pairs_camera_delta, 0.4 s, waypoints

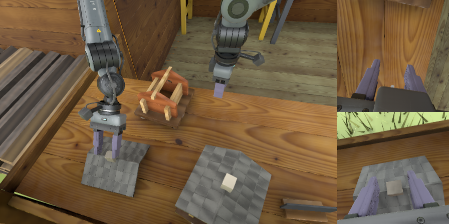R -190 123 570, -11 98 17, -97 -15 21, 50. L 181 -81 639, 9 59 80, 40 -76 51, 45. Camera 621, -9 -59 -80

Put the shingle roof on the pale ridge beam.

R: position x=+3 y=+17 z=+24 rotation rx=+0.0 ry=-0.1 rz=+0.0 | L: position x=+0 y=+0 z=+0 rotation rx=-0.1 ry=+0.0 rz=+0.0
